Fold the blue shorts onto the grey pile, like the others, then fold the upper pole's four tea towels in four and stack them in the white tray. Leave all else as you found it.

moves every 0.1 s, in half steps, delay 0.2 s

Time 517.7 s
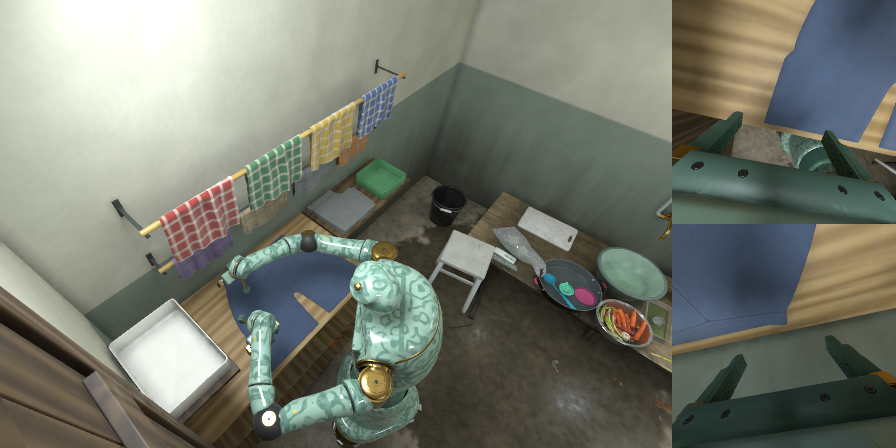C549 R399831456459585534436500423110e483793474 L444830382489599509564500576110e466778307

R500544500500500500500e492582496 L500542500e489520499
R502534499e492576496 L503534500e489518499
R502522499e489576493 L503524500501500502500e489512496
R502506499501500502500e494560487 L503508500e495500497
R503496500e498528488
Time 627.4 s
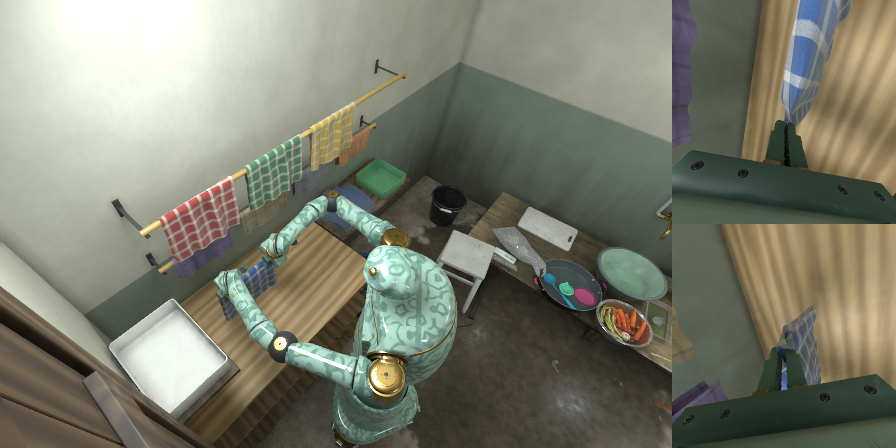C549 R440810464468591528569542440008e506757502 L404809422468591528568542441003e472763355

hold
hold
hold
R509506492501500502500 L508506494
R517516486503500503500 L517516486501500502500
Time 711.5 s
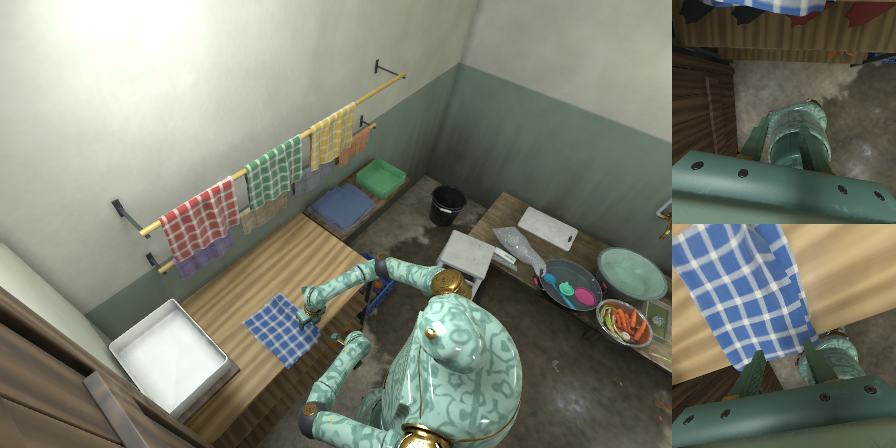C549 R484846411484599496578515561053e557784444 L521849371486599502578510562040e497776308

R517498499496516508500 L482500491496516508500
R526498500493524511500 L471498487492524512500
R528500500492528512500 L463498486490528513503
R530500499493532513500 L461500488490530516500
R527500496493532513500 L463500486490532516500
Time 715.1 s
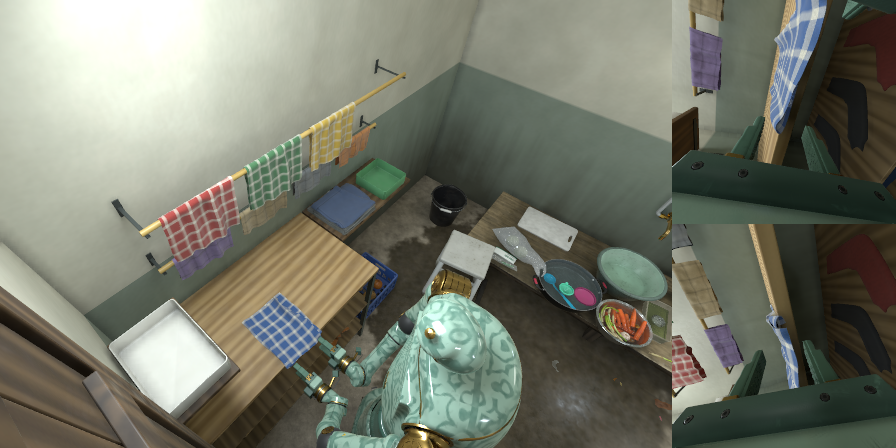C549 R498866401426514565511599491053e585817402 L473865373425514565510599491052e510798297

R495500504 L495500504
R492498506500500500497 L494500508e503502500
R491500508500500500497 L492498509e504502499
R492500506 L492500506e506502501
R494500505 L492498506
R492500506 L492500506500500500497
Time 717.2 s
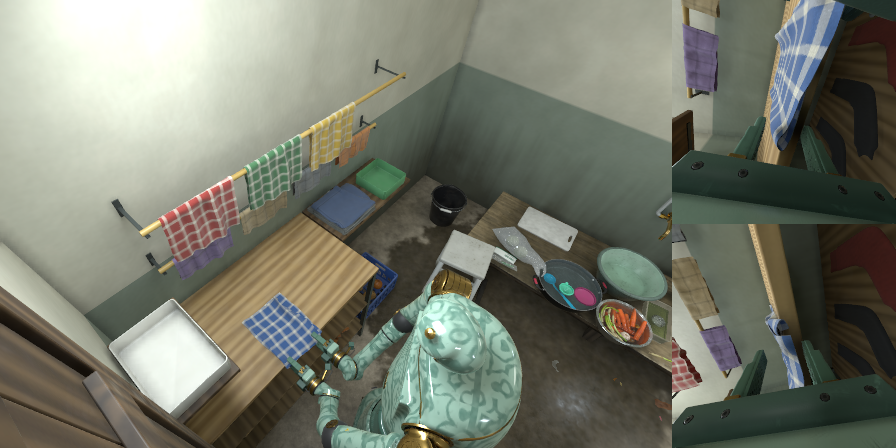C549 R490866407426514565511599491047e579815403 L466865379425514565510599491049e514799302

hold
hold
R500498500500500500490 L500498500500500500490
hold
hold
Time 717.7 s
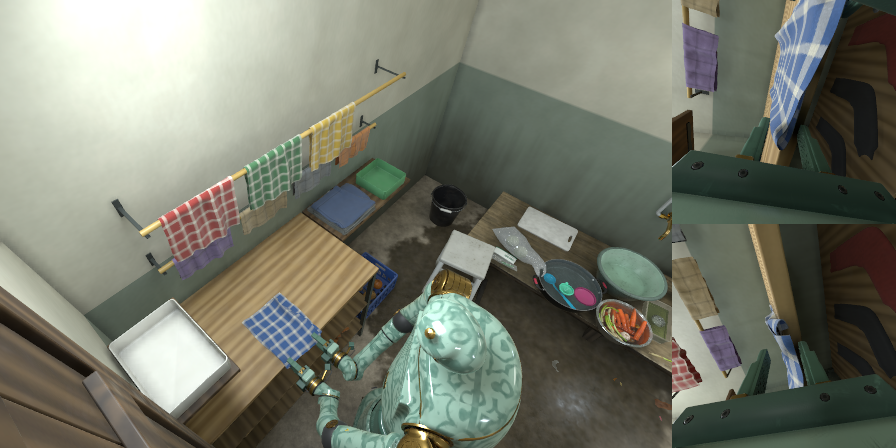C549 R490866407426514565511599491030e579815403 L466865379425514565510599491029e514799301

R500500500500500500490 L503500500500500500490
hold
hold
R502498499500500500490 L500498500500500500490
hold
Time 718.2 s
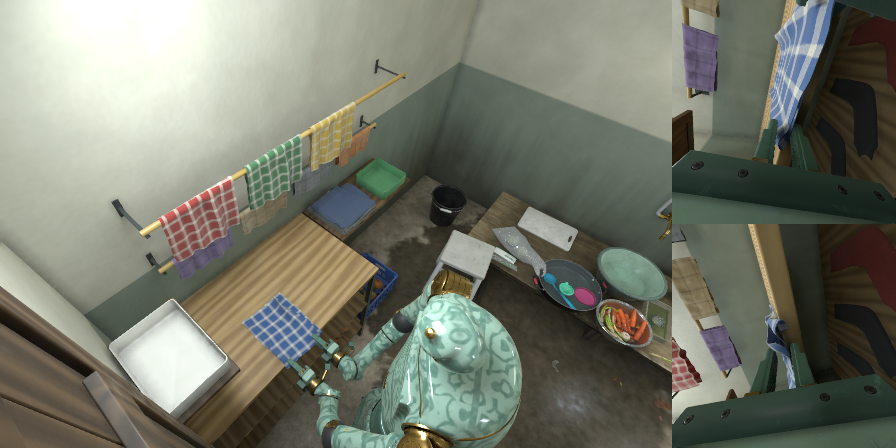C549 R490866407426514565511599491020e579815403 L466865379425514565510599491019e514799301

R501500502
L500500500
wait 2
R500498500500500500495 L502500499500500500495
R500498500500500500495 L502500499500500500495
hold
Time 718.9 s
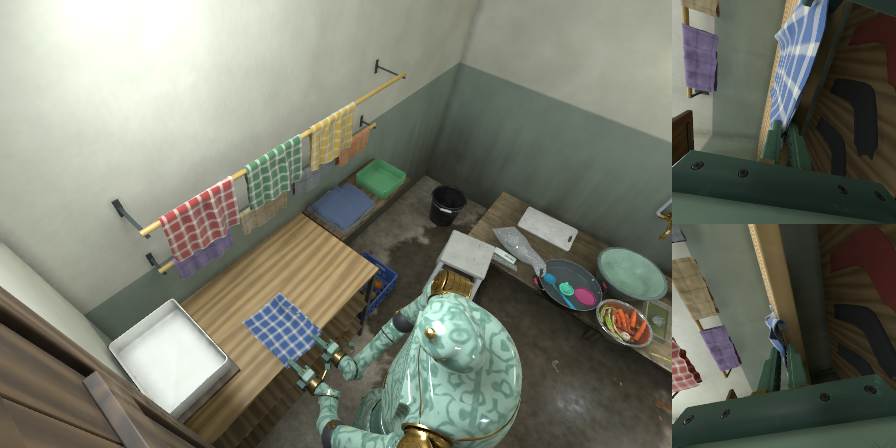C549 R490866407426514565511599491009e579815403 L466865379425514565510599491005e514799301

R502500499 L500498500
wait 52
R500498500
R500492500e503494497 L500492500e506500492
R500482500e508486491 L500482500e511494486
R500472500e510474487 L502472499e516484487
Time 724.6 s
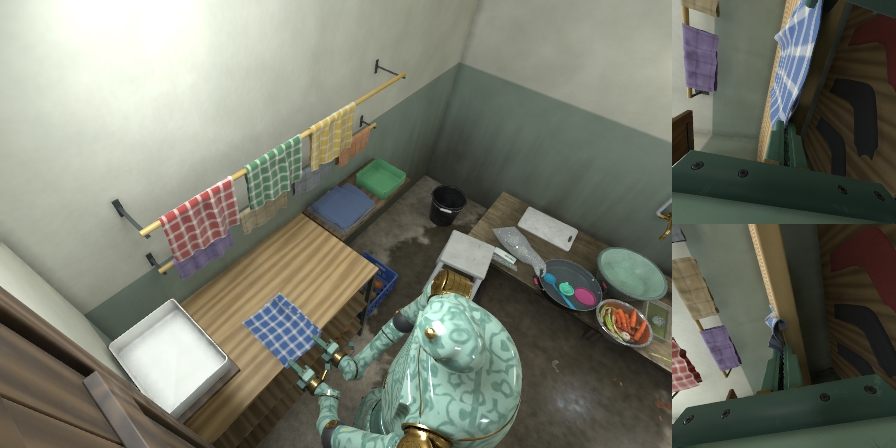C549 R490866407426514565511599491003e579815403 L466865379425514565510599491003e514799301

R500462500e508464488 L502462499e517474489
R502454499e511460491 L500454500e514466489
R503448500e513460494 L502448499e509464482
R500450500e511460494 L502450499e509464485
R500452500e508460494 L500452500e510464490
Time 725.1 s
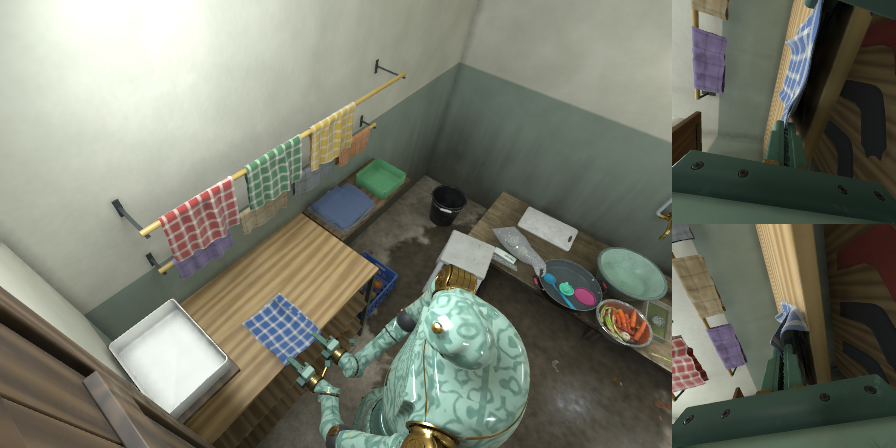C549 R490855407426514565511599491003e582806400 L466854379425514565510599491003e517792297

R500460500500500503500e504460492 L500460500e512464498
R500460500e504460492 L502462499e510464500
R500460500500500500500e504460492 L503462500e511464501
R502458499e505458493 L500458500e510462497
R502458499e505458496 L500456500e509462495
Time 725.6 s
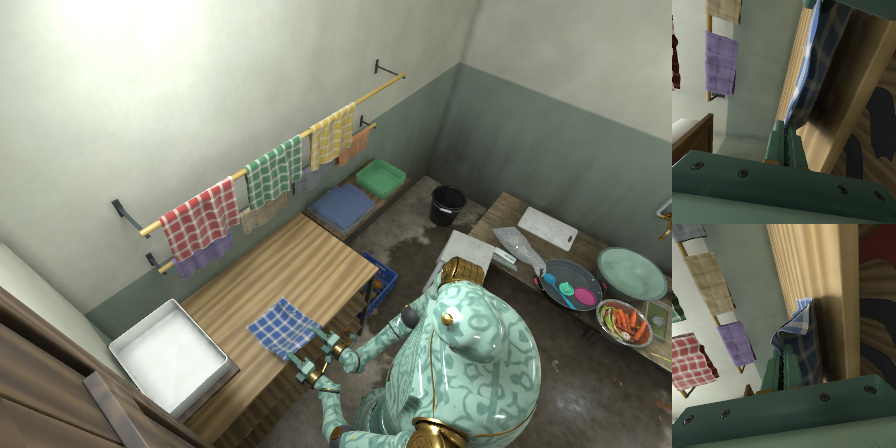C549 R490843407426514565510599491003e584795398 L466842379425514565510599491003e520782296

R503460500e503460495 L502458499e509462498
R501462502e502458493 L502462499e510462502
R500460500e502458493 L500460500e508462501
R500456500e503460495 L500456500e507462496
R500458500e502458496 L500460500e508462501
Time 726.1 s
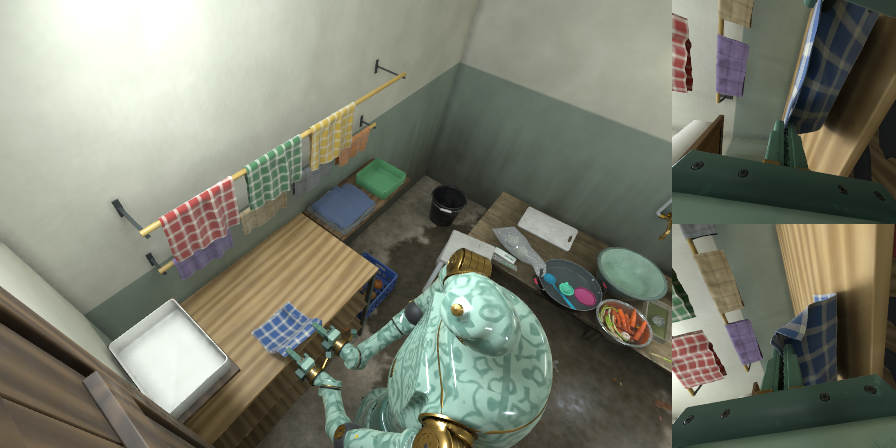C549 R490832407426514565510599491003e585784397 L466831379425514565510599491003e522772295

R502460499e501458494 L503462500e508462501
R502460499e501458494 L503460500e508462501
R500458500e503458495 L500456500e506462498
R500458500e503460495 L500458500e506462498
R502460499e503460495 L503462500e507464499
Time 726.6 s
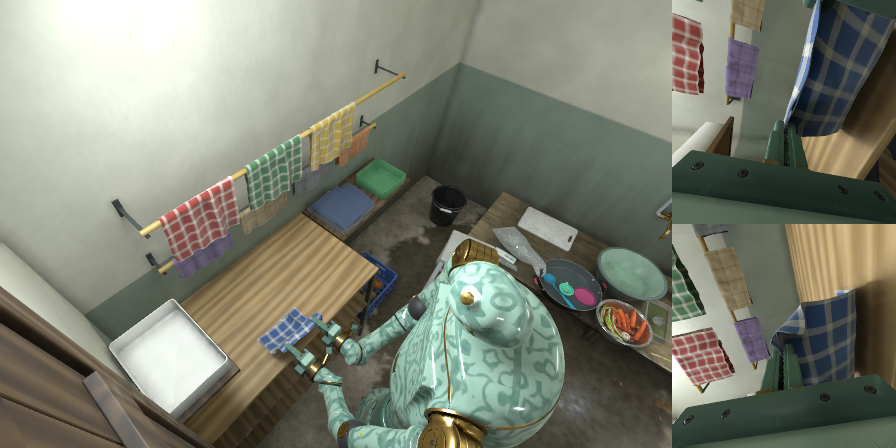C549 R490821407426514565510599491003e585772396 L466820379425514565510599491003e524761295

R502462499e501460494 L501462502e508464501
R500460500e502460493 L500460500e507464499
R500464500e499460493 L500462500e508464501
R500472500e495458491 L502472499e513464513
R500480500e495470491 L502482499e512476511
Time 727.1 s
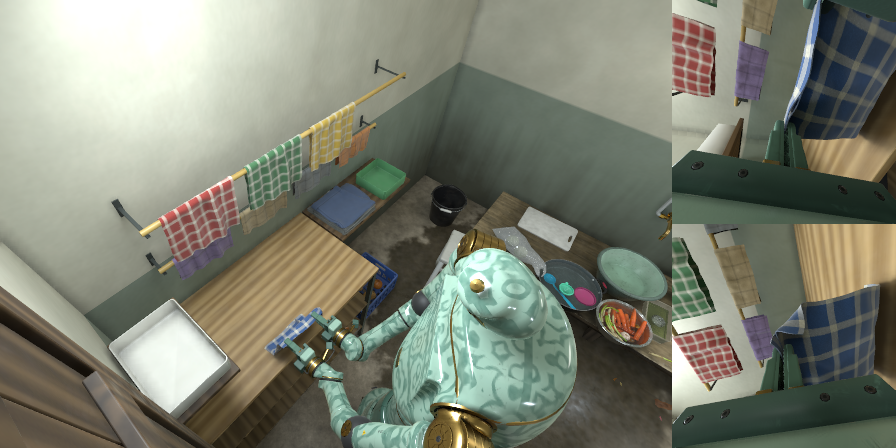C549 R491811407426514565510599491003e586762394 L466810379425514565510599491003e526752295

Re501488494 Le508490504
hold
hold
hold
hold
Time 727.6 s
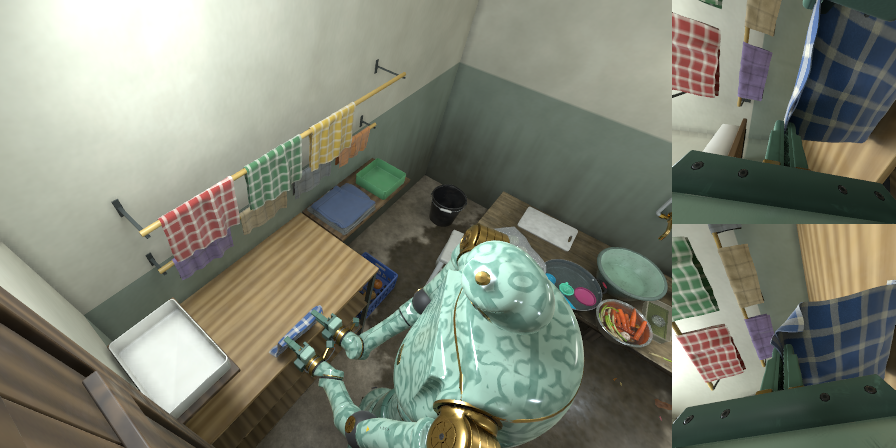C549 R490809407426514565510599491003e585758393 L466808379425514565510599491003e528749297

hold
hold
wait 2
Le487492503
Le479486506
Le479484509
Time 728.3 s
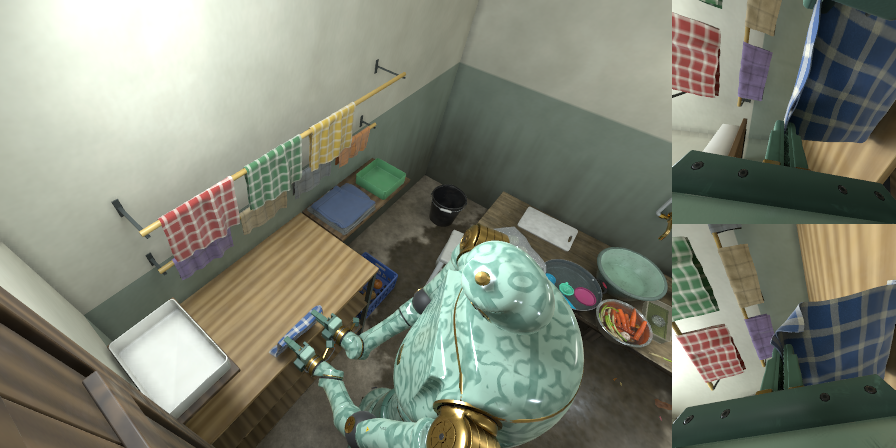C549 R491809407426514565510599491003e585758393 L466808379425514565510599491003e527748297

Le482484512
L498498501e483482514
Le484482515
Le484482515
R495492504496498495500 L498492501496498495500
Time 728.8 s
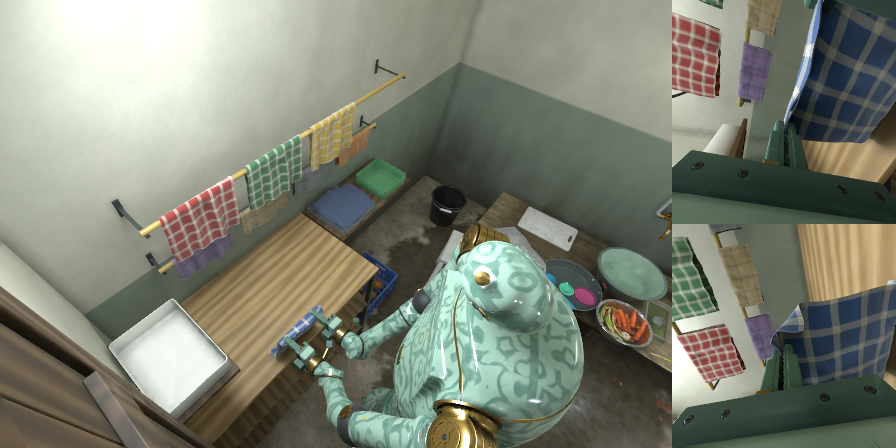C549 R490809407426514565510599491003e585758393 L466808379425514565510599491003e522744301

R491480508492494491500 L494482502494494489500
R486468514490490485500 L494470505489490483500
R481462518486486480500 L495462507485488479500e451462475
R480460519485484479500 L496460508484486477500e456460484
R480462519484484477500 L496462508484486477500
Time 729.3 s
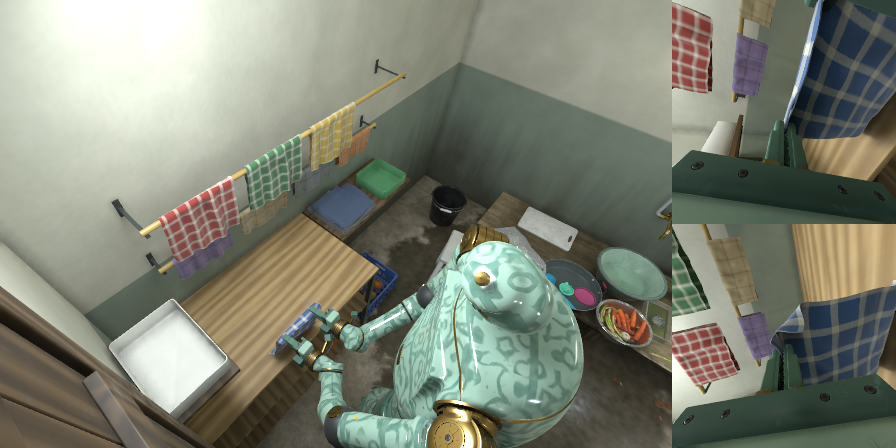C549 R487803410424527559522596484003e591759400 L465802380423527558522596485003e512737296

R481468518487484477500 L501468507487486477500
R481470518489482478500 L502470506489484478500
R484474518491480476500 L505476506489482478500
R484478518491480476500 L509478508491480476500
R485482520491480476500 L510480510491480476500
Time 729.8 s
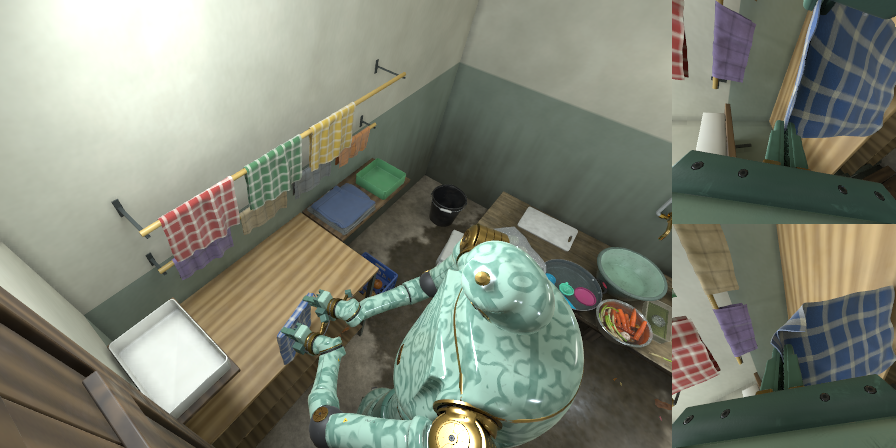C549 R482794415424550542545587479003e592757412 L465794381424550542545587479003e506730296

R487482519491480476500 L510482510491480476500
R488480517492480478500 L513480510491480476500
R490478516494480477500 L516478510493480475500
R490474516494478477500 L516474510494480477500e501484530
R491470515494478477500 L517468512495480478500
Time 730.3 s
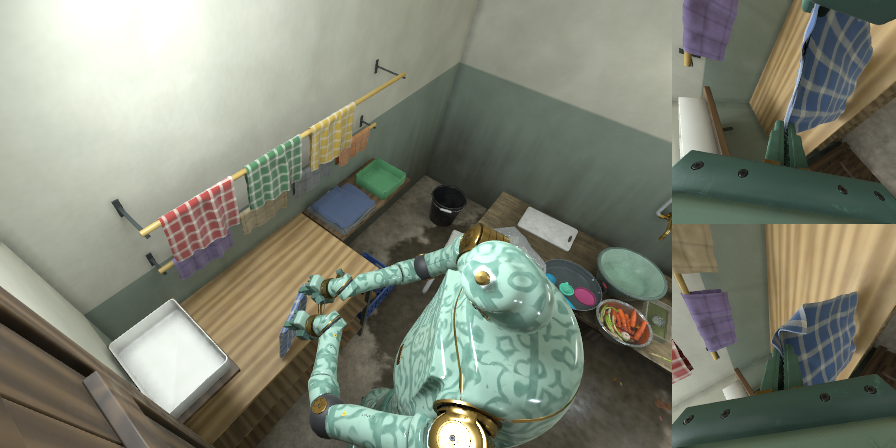C549 R479789420431568525566573483003e586751425 L468788384432569525567572483003e506728302

R493462516497478477500 L521460514496478480500
R495452517499476480500 L527454514499476480500
R495444517500474482500 L530444514500474482500
R495440517502474480500 L531438516500474482500
R496434514502476480500 L530434514500474482500
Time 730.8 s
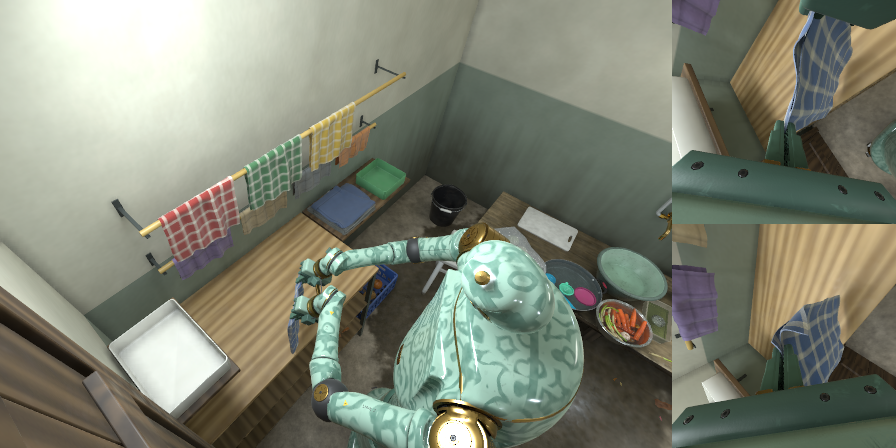C549 R476778424442581510581558498003e578741436 L474777388443581510582558498003e507724310

R497430513502476480500 L527430514502476480500e498468535
R496430511502478483500 L522428511502478483500e492460532
R495428507501480486500 L516428507500480487500
R495426504502484490500 L513426507499484493500
R497424505502488496500 L512422508500486497500
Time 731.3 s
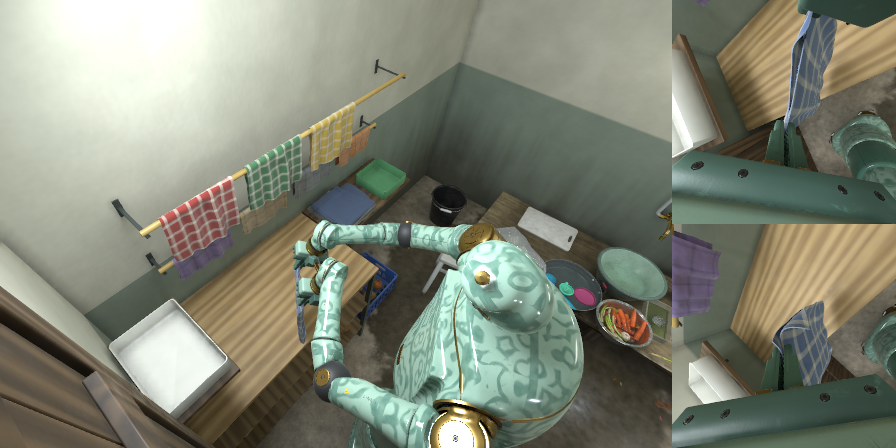C549 R475760427454589500588545517003e568730443 L481759391456590501588544516003e507717319

R497422505500490497500 L511420507502488499500
R495416504502490496500 L511418507500490497500e491448520
R494416502502490496500 L508418506500490497500e480422516
R494414502502490499500 L507414505500488497500e477402513
R494412502502490499500 L507412502500488497500e482396510
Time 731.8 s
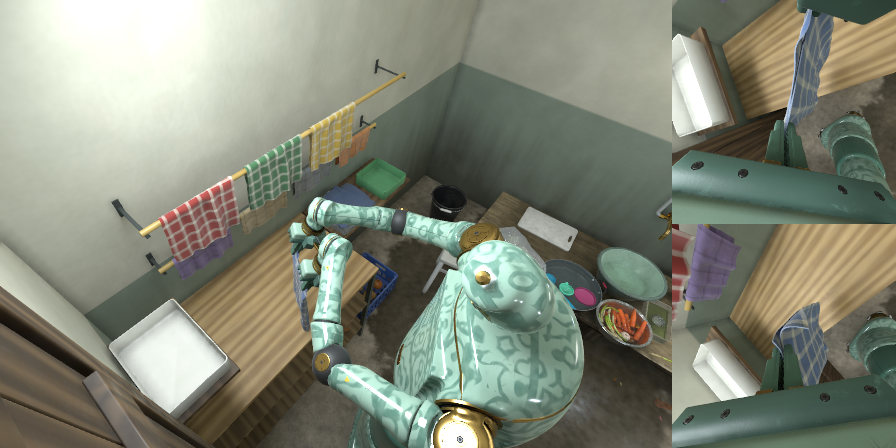C549 R474738428458591497587541527003e560718447 L484737393458591498587541526003e505704324

R496408501503490497500 L508408504500488497500e494406512
R497406500502490496500 L507406502500490497500e499404508
R496406498500490497500 L506406501500490497500e508404509
R495402497502490499500 L503402500502488496500
R495400497503490497500e471430493 L503400500502488496500e523414509
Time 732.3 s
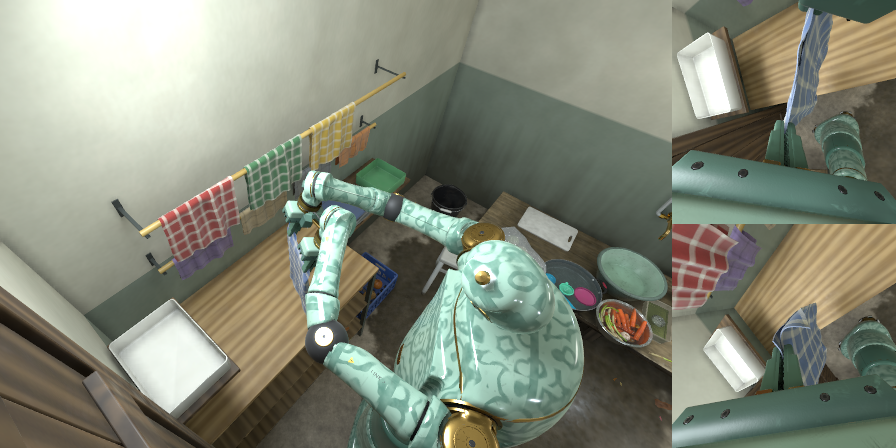C549 R473713429460592494585539536003e553702448 L486712394460592494585539535003e504677327

R497416497503492497500 L503416500502492499500e523426507
R499440496502494499500 L503440500500494500500
R500466497 L502466499
R500488500 L500488500
hold
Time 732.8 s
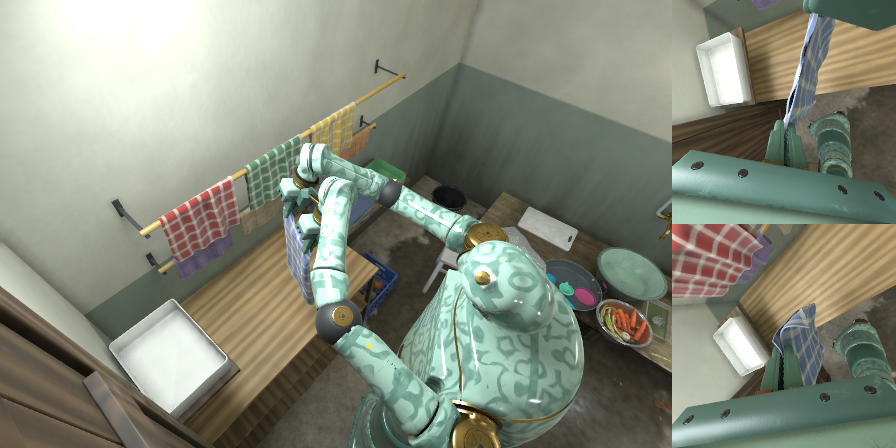C549 R472695428462592492583537542003e548688447 L486694394463592492583537542003e509661329

hold
hold
hold
hold
R503500497 L502498496
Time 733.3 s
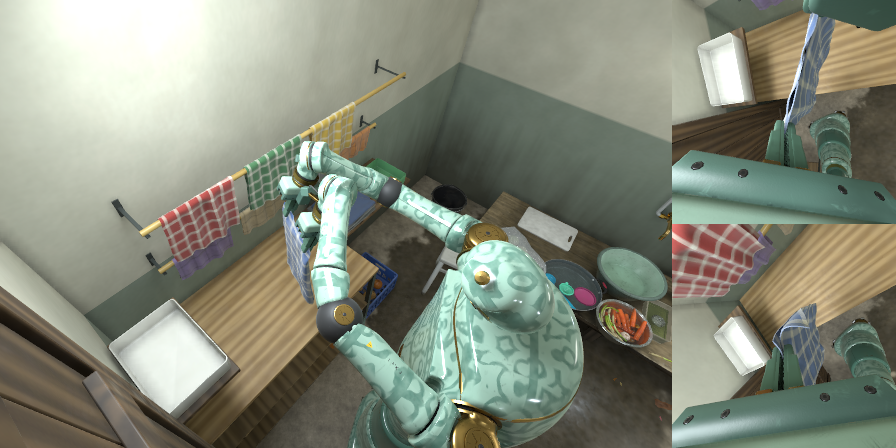C549 R472694428462592492583537542003e548687446 L486693395462592492583537542003e509661329

hold
hold
hold
L503500500
hold
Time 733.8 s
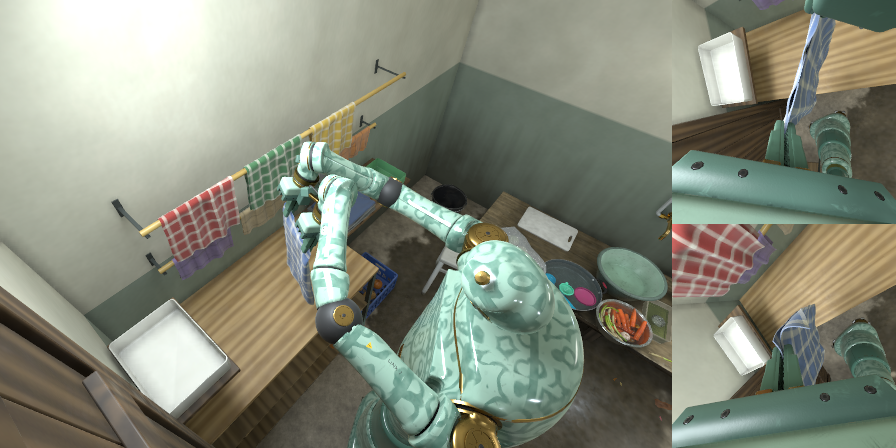C549 R472695428462592492583537542003e548688447 L486693394462592492583537542003e509661329

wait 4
R502498499
hold
B501500501
B504500504
B507500507
B509500510
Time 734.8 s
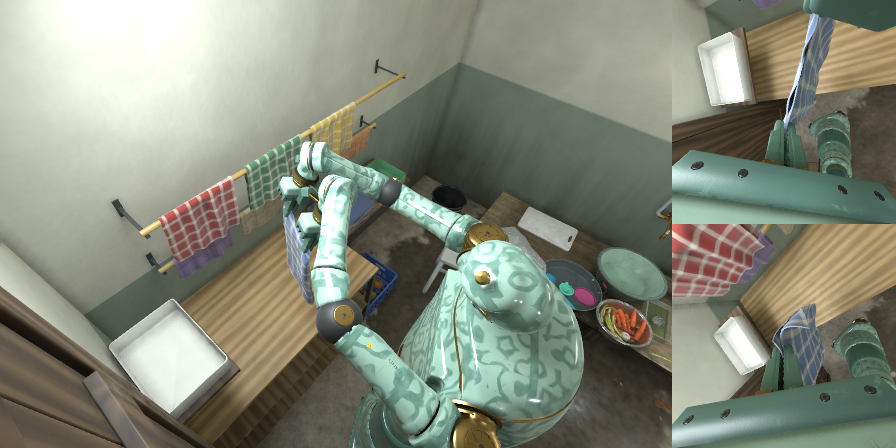C549 R471694427462592492582538543003e547687447 L486693394462592492583537542003e508661329

B512500513
B514500515
B516500517
B519499520
B521499522
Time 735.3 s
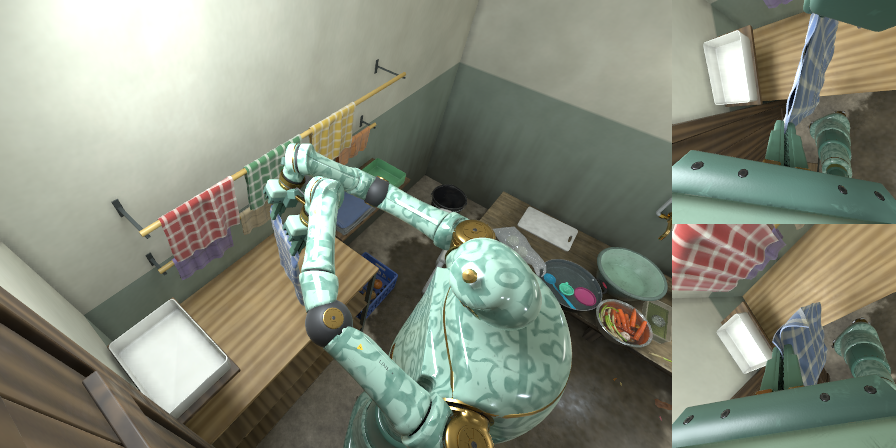C549 R458694423463592490580538547003e535687446 L475693390463592490580537547003e502661327

B522500523
B524500525
B525500526
B525500527
B526500528
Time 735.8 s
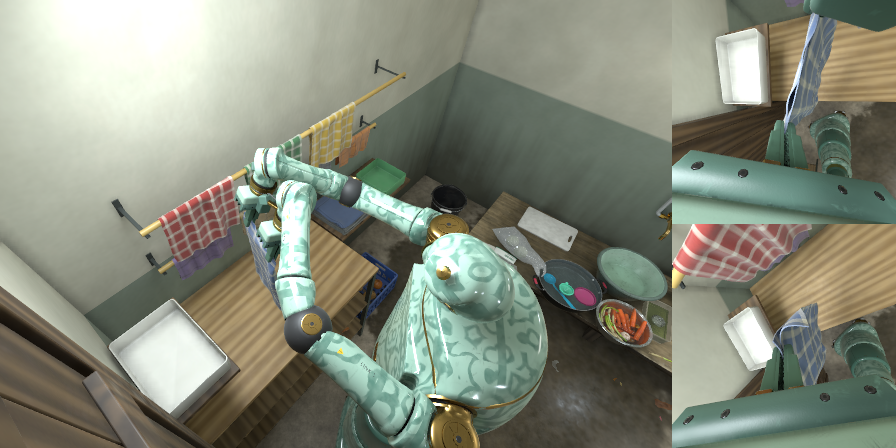C549 R441694415464592487576537554003e513687445 L460693384464592487576537553003e491661323

B526500527
B526500527
B525500527
B524499526
B524499525
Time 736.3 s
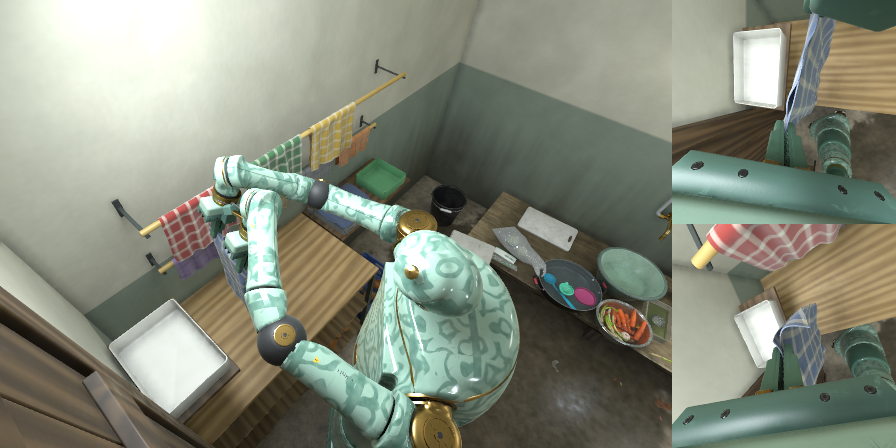C549 R420695404465592483570537561003e489687441 L442693375466592483570537561003e480661317

R503498500 B522500523
B520500521
B519500520
B517500518
B515500515
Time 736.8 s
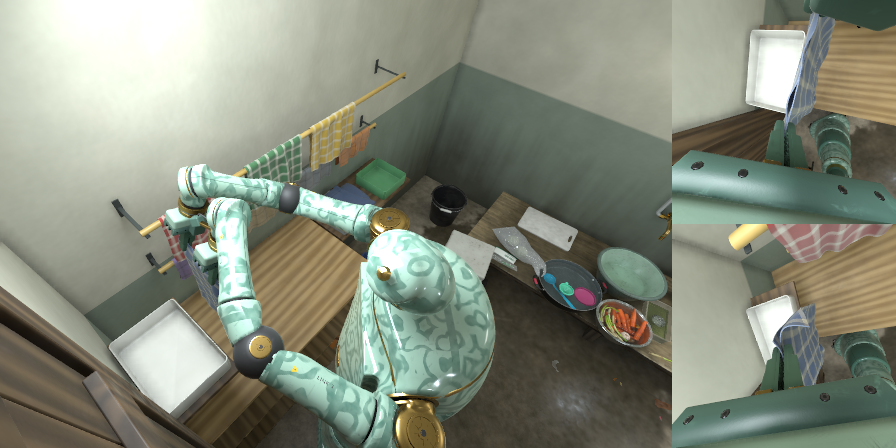C549 R403694393467592480564537567003e469687435 L428693366467592480565537566003e471661311

B512500513
B509500510
B506499507
B504499504
hold
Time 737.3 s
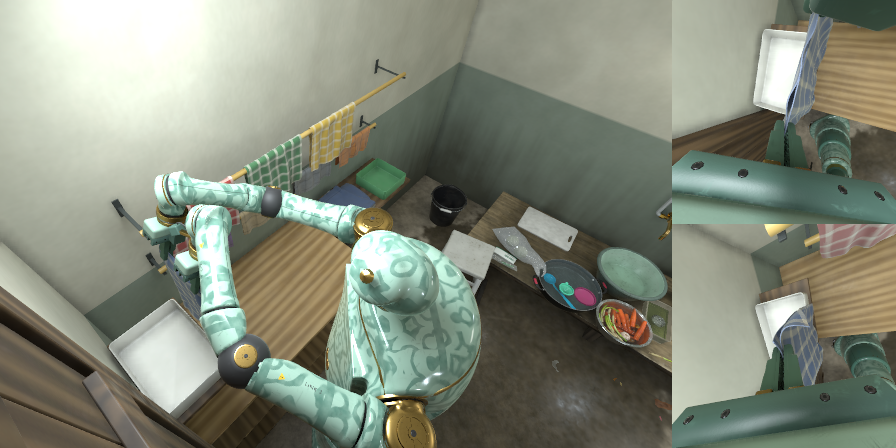C549 R395695386468592479561537570003e459687432 L421693361468592479562537569003e466661308

hold
hold
hold
hold
hold
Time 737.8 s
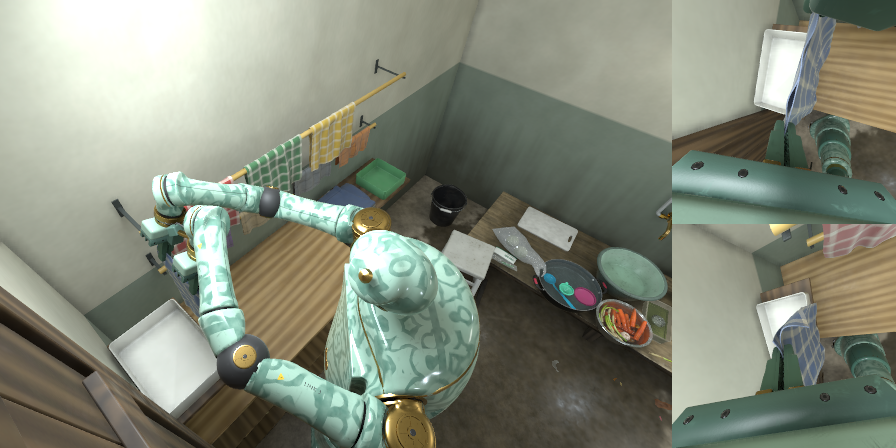C549 R395694386468592479561537570003e459687432 L421693360468592479562537569003e466661308

hold
hold
hold
hold
hold
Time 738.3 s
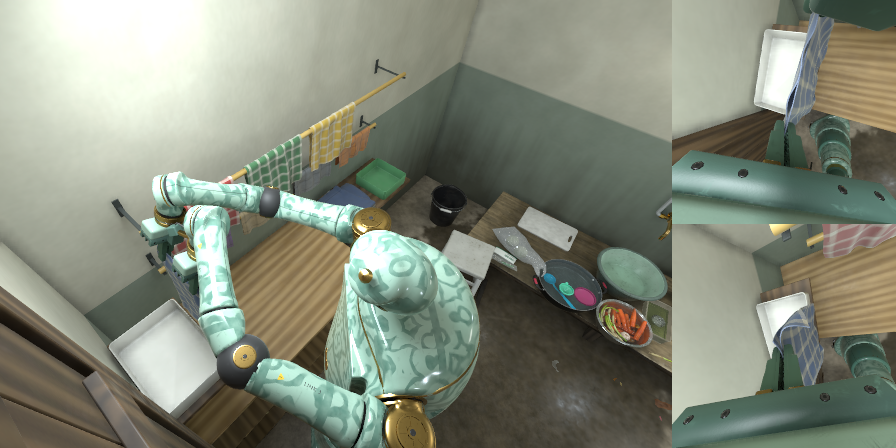C549 R395694386468592479561537570003e459687432 L421693361468592479562537569003e466661308

hold
hold
hold
hold
hold
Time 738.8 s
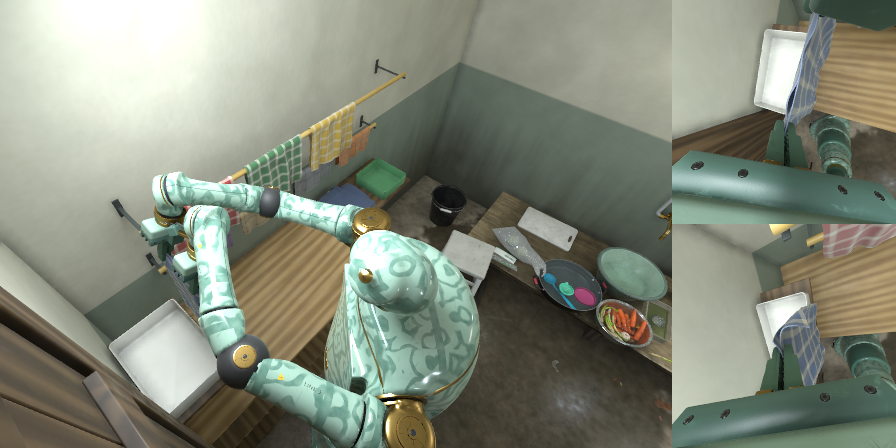C549 R395694386468592479561537570003e459687432 L421693361468592479562537569003e466661308

hold
hold
hold
hold
hold
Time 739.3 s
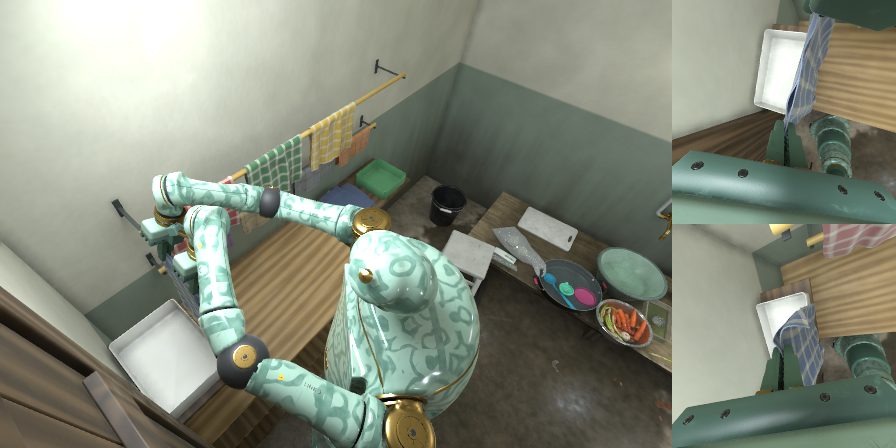C549 R395694386468592479561537570003e459687432 L421693361468592479562537569003e466661308

hold
hold
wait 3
R490498485 L490500485
R479500468 L479500471
R468500451 L466500455
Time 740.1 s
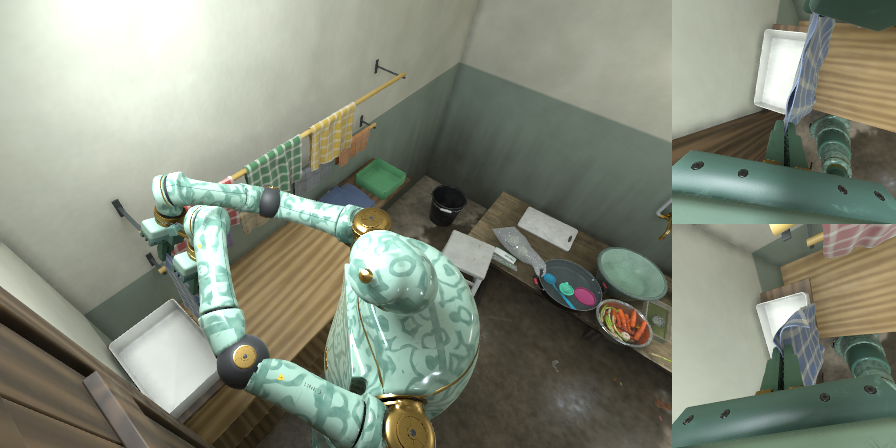C549 R395694386468592479561537570003e458687431 L421693360468592479562537569003e466661307

R465500444 L463502448
R470500450 L468504454
R477504465 L475504466501498502500
R488506482 L486506483500498503500
R496514493 L498516494
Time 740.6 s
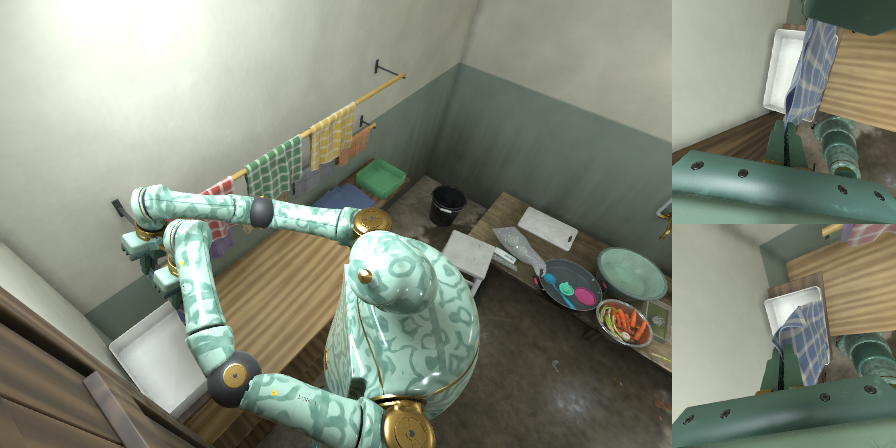C549 R386695374468593479561537570003e454685417 L412694349468592479562537570003e463663299

R500532500500500503500 L502532499
R500548500498500504500 L502548499498500501500
R502560499 L500560500
R500562497 L500562500498500501500
R497556497496500501500 L499556496497500503500e494544492
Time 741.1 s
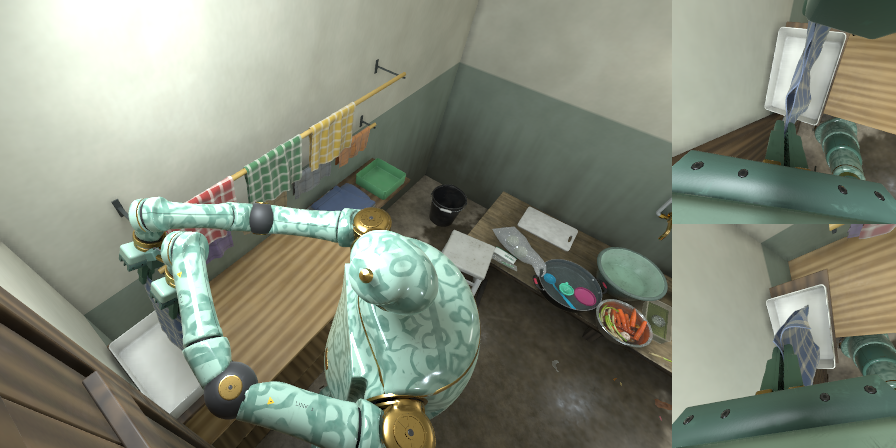C549 R385704372466592478561539570003e455692418 L411703347467592478561539570003e461670297

R494546492494500505500 L495548491495500504500
R486542480492500506500 L486542480495500507500
R479540471492500506500 L479540474494500508500
R473538467492500506500 L473538467492500506500
R473536467494500508500 L473538467492500506500
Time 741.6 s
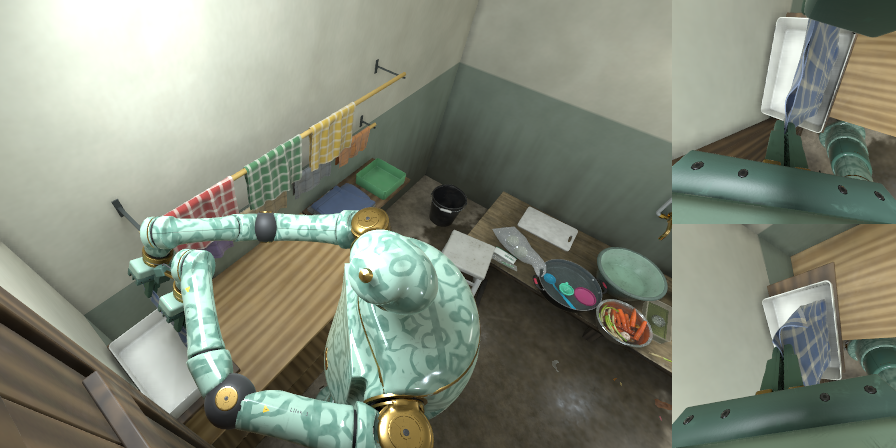C549 R383718369464590474559544568003e457702417 L408717344464590475559543568003e460680294

R475536469492500509500 L475538469491500508500
R476536471491500508500 L477536472492500509500
R477536472491500508500 L477534472492502509500
R476534468492500509500 L476534471492502506500
R476534468492500509500 L475536469492500506500
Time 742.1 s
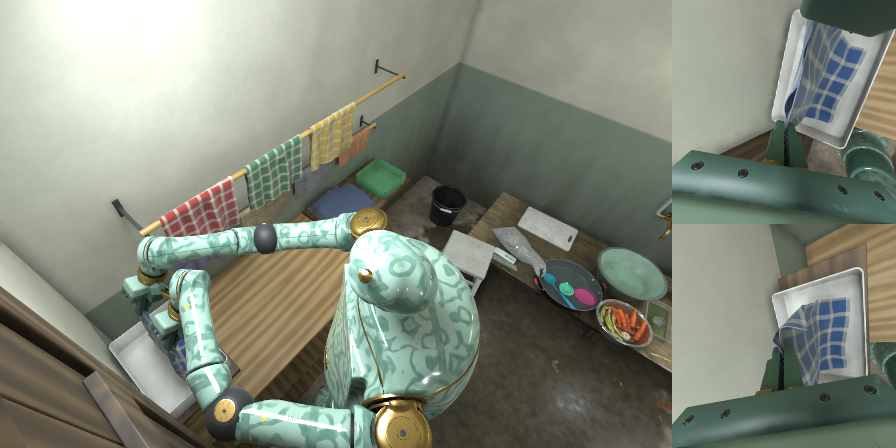C549 R375729360458585467556553564003e457707411 L400728335457584467556553564003e459687291

R475534469491500508500 L475536469492500509500
R475534469491500508500 L476534471492500509500
R475532469491500508500 L476534471492500509500
R476532471492502509500 L476536471491500508500
R475532469492502509500 L476536471492500506500
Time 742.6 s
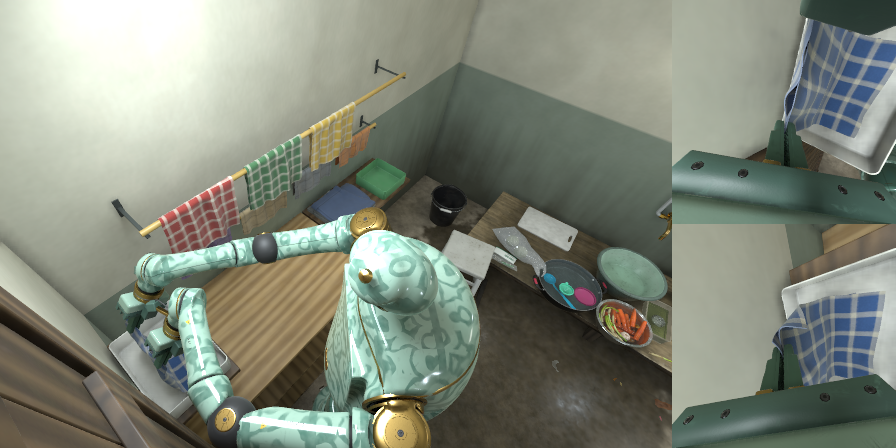C549 R368738353453580461552560561003e458709404 L394737328453579461552561560003e460693289

R475534469491500508500 L476534471494500508500
R476532471491500508500 L476532471494500508500
R480524475494500508500 L482526478494502505500
R486514483495500507500 L489516486497502505500
R494506492 L495506494498500504500
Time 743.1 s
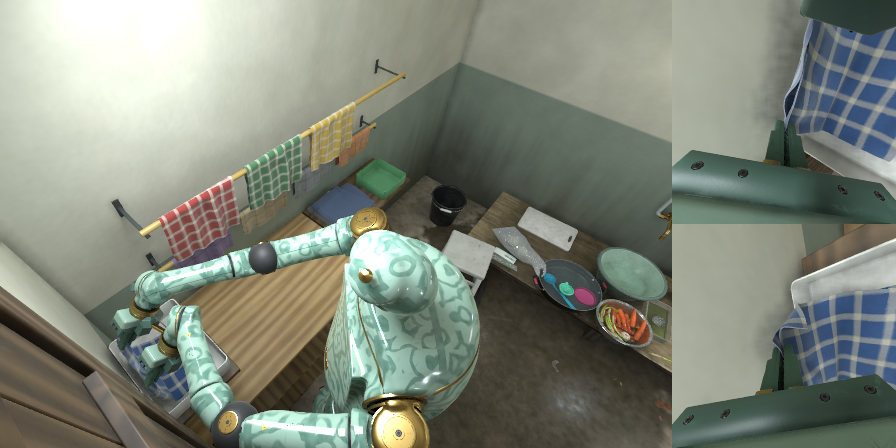C549 R362748345448573456548568556003e458707394 L387747320448573456548568555003e461698289

L499502498
hold
hold
hold
hold
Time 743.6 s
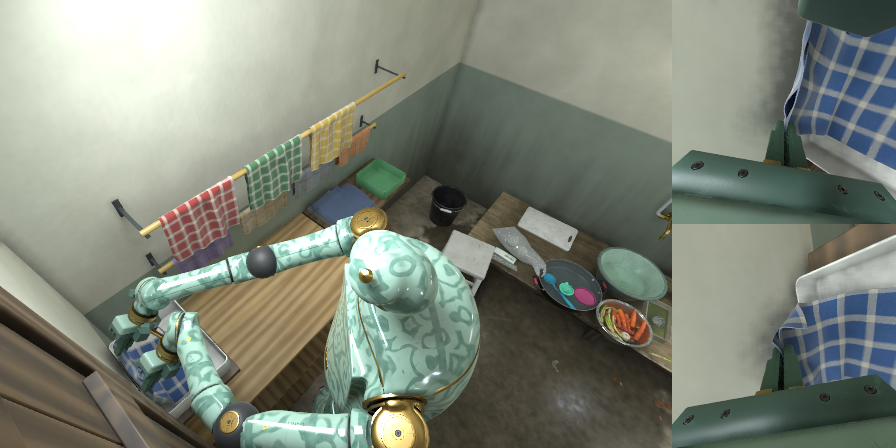C549 R360749343447571455547570555003e458706392 L385748319447571455547570554003e461699289

hold
R500498500
hold
L500498500
hold
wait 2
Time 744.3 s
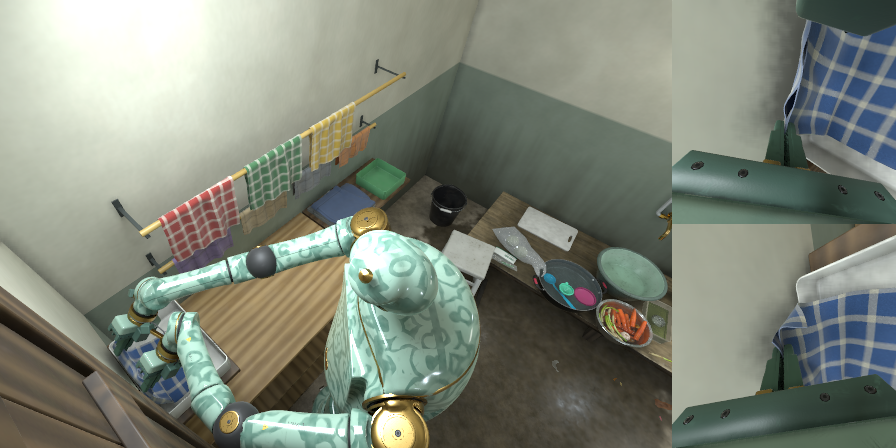C549 R360749343447571455547570555003e458706392 L385748319447571455547570554003e461699289

R508502509503500497500 L508502509503500497500
R515506519506502492500 L518506519508500494500
R523512528510502490500 L526510528510500490500
R528516534514500489500 L527514533511500488500
R529518536516500487500 L529518536514500489500
R526520535513500487500 L528520534514500489500
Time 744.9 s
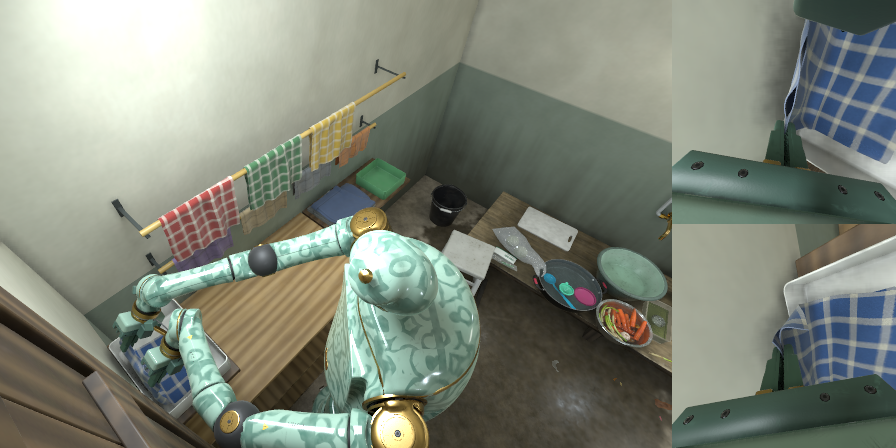C549 R364752349451578461552562559003e458710397 L390751324451578460552562559003e461699290

R527526533513500487500 L524522532513500487500
R524528532514500489500 L524528532513500487500
R521530532514498489500 L522530534514500489500
R521532532511498488500 L521530532514500489500
R522532531511500488500 L521532529512500490500
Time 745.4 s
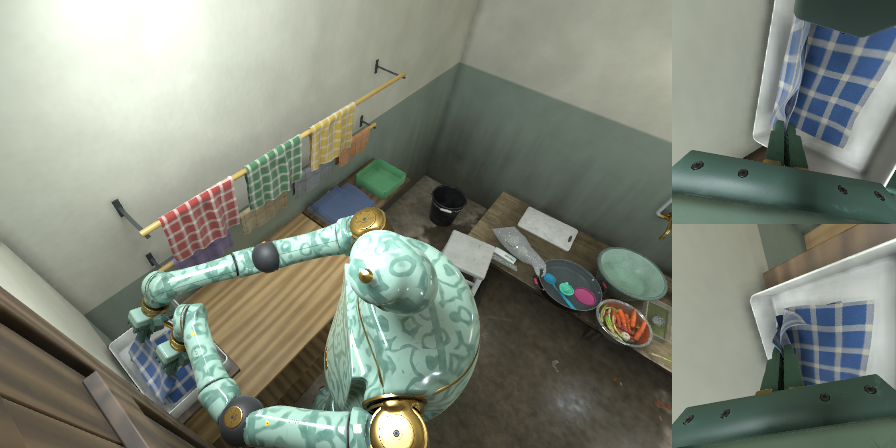C549 R370759358460587471558548566003e459712401 L396757333460587470558549566003e462703293

R521534529512500490500 L521534529512500490500
R520534528512500490500 L520534528512500490500
R519534526512500490500 L520534528511500491500
R517534525512500490500 L519534526511500491500
R521536522511500491500 L521534522511500491500
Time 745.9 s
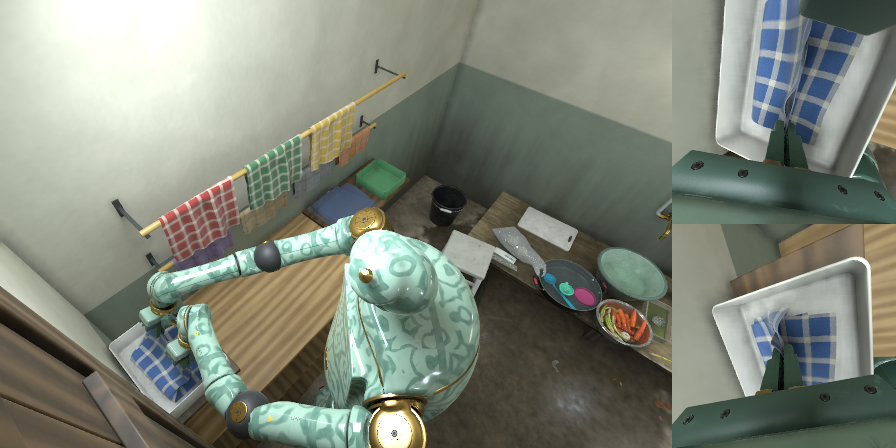C549 R376768366469593480562535570003e460714402 L401767341469593480562535570003e464707297

R525534515511500491500 L525532515511500491500
R529532510511500491500 L529532510511500491500
R525524503508500494500 L525524503508500494500
R520516499503500495500 L520516499505500496500
R512508498 L513508500503500497500
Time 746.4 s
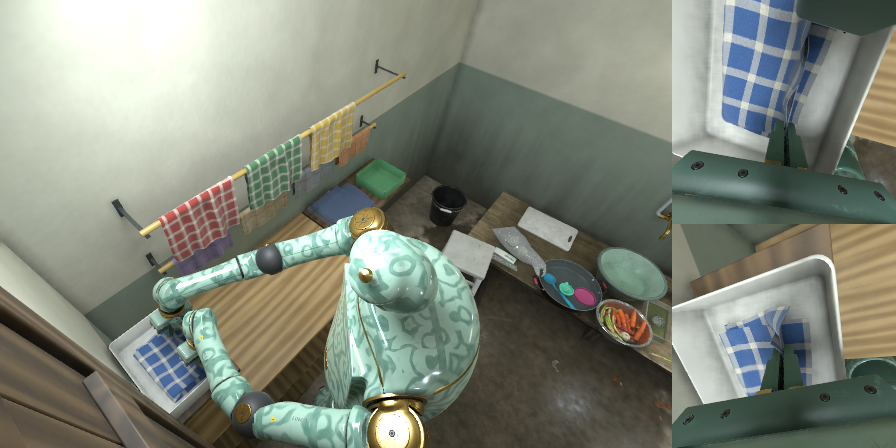C549 R382777370476597489564524573003e462718402 L407776345476597489564524573003e466712296

R504502499502500499500
hold
hold
R503498497498500501516 L503500497500500500516
R504496499500500500523 L505498496500500500523
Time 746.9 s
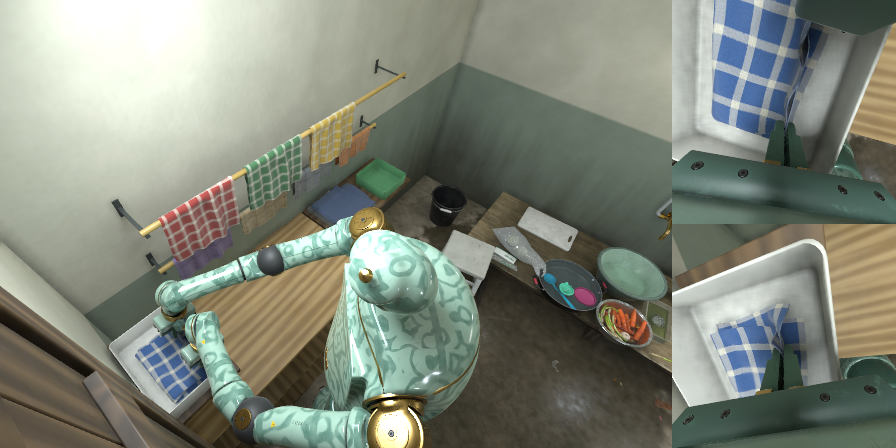C549 R383778369478597490564522573003e462718402 L408777345477597490564522573003e466713295

R508484504503500497500 L507486499503498497500
R509468505506500495500 L507468505506498495503e490482485
R506454508 L507454505506500495500
R505446506503500497506 L505446503503502497503
R504444505 L503444503500500497500
